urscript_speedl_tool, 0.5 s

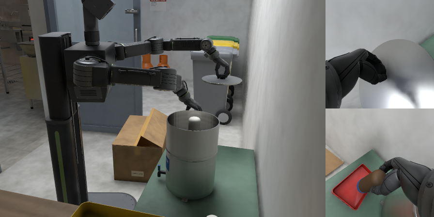R 172 568 1366, -1 100 0, 99 1 -15, 43, tips 13 11 105, 18 67 105, 3 67 105, -11 59 102, -23 61 92. L 339 385 1535, 0 100 -1, -97 0 25, 18, tips 12 -23 104, 18 -54 105, 3 -53 105, -10 -48 102, -23 -50 92. Base. Camera 772, 0 35 94, 100 -1 0

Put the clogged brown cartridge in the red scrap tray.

speedl(in_tool([0.008, 0.000, 0.084, -0.01, 0.00, 0.04]), a=5) # right
rq_move(165) # right
set_thumb([-0.002, -0.019, 0.009]) # right
set_index([-0.001, 0.010, 0.003]) # right
set_middle([0.000, 0.005, 0.003]) # right
set_ring([-0.001, 0.001, 0.000]) # right
set_little([0.000, 0.000, 0.000]) # right
speedl(in_tool([0.001, 0.000, 0.000, 0.00, 0.00, 0.00]), a=5) # left
rq_move(246) # left
set_thumb([0.000, -0.006, -0.003]) # left
set_index([-0.001, 0.002, -0.001]) # left
set_middle([0.000, 0.000, 0.000]) # left
set_ring([0.000, 0.000, 0.000]) # left
set_little([0.000, 0.000, 0.000]) # left
set_base([0.000, 0.000, 0.000])
